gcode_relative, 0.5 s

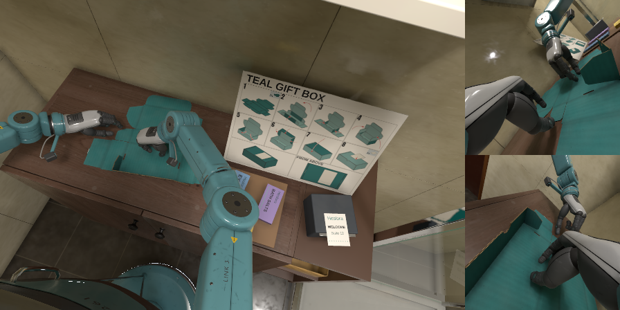R 520 75 17, 0 -1 -100, 2 100 -1, 12, tips 15 27 125, 15 66 125, 7 43 74. L 546 220 30, 35 -42 -84, -54 64 -54, 14, tips 15 -26 124, 15 -67 125, 6 -43 74. Base. Camera 211 -199 797, 43 5 -90, 28 -96 8

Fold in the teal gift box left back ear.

T1 G91 G1 X0.0 Y0.0 Z0.0 A0.0 B0.0 C0.0 S14.4
T1 M100 (thumb) -1.0 0.1 -0.1
T1 M100 (index) -1.2 0.9 0.8
T2 G91 G1 X1.3 Y-0.4 Z-4.7 A0.1 B0.4 C0.0 S12.4
T2 M100 (thumb) -0.1 4.9 2.3
T2 M100 (index) -0.8 -4.9 2.1
